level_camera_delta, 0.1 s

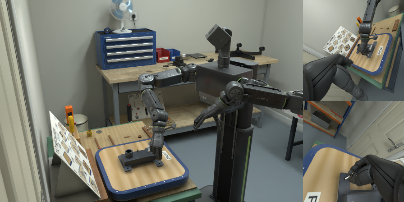R 29 773 1213, -1 100 0, -14 0 -99, 3, tips 12 33 105, 20 48 106, 5 48 106, -9 34 51, -18 34 46. L 236 560 1104, 0 100 0, 99 0 -14, 81, tips 13 10 103, 18 -89 104, 3 -90 105, -11 -90 102, -24 -88 86. Base. Camera 890, 0 36 93, 100 1 0

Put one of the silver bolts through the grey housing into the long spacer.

R501501500496500505497t500506498i500497499m501497498r500500500l500500500 L500500500 B500500500
